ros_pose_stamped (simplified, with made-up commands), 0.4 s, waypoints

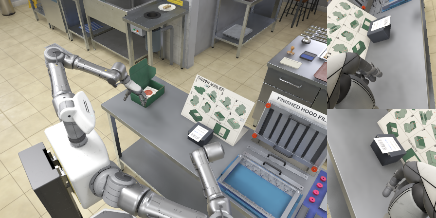R 559 -247 142, -10 -10 -99, 70 70 -14, 29, tips 15 20 122, 17 82 124, 7 47 80, -11 43 71. L 503 345 193, -10 10 -99, -70 70 14, 104, tips 9 10 133, 25 -112 135, 6 -113 136, -11 -113 131. Base. Camera -66 -728 1245, 44 59 -68, 80 -60 -1
right_pose: {position: {x: 0.5585, y: -0.2466, z: 0.1420}, orientation: {x: -0.384, y: -0.921, z: 0.066, w: 0.026}}
right_gripper: {position: 0.0288}
right_thumb: {thumb_x: 0.0146, thumb_y: 0.0196, thumb_z: 0.1223}
right_index: {index_x: 0.0166, index_y: 0.0824, index_z: 0.1239}
right_middle: {middle_x: 0.0070, middle_y: 0.0468, middle_z: 0.0803}
right_ring: {ring_x: -0.0107, ring_y: 0.0434, ring_z: 0.0714}
left_pose: {position: {x: 0.5026, y: 0.3449, z: 0.1934}, orientation: {x: 0.381, y: -0.922, z: -0.063, w: 0.026}}
left_gripper: {position: 0.1037}
left_thumb: {thumb_x: 0.0087, thumb_y: 0.0103, thumb_z: 0.1330}
left_index: {index_x: 0.0247, index_y: -0.1123, index_z: 0.1349}
left_middle: {middle_x: 0.0062, middle_y: -0.1133, middle_z: 0.1356}
left_ring: {ring_x: -0.0113, ring_y: -0.1131, ring_z: 0.1311}
base: {forward: 0.0000, left: 0.0000, turn_left: 0.000}

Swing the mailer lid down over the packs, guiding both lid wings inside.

right_pose: {position: {x: 0.5585, y: -0.2463, z: 0.1421}, orientation: {x: -0.384, y: -0.921, z: 0.066, w: 0.026}}
right_gripper: {position: 0.0287}
right_thumb: {thumb_x: 0.0147, thumb_y: 0.0201, thumb_z: 0.1224}
right_middle: {middle_x: 0.0070, middle_y: 0.0468, middle_z: 0.0809}
right_ring: {ring_x: -0.0107, ring_y: 0.0436, ring_z: 0.0719}
left_pose: {position: {x: 0.5026, y: 0.3451, z: 0.1933}, orientation: {x: 0.381, y: -0.922, z: -0.062, w: 0.026}}
left_thumb: {thumb_x: 0.0089, thumb_y: 0.0110, thumb_z: 0.1325}
left_index: {index_x: 0.0251, index_y: -0.1120, index_z: 0.1348}
left_middle: {middle_x: 0.0062, middle_y: -0.1125, middle_z: 0.1351}
left_ring: {ring_x: -0.0113, ring_y: -0.1134, ring_z: 0.1312}
base: {forward: -0.0470, left: 0.1002, turn_left: -0.087}
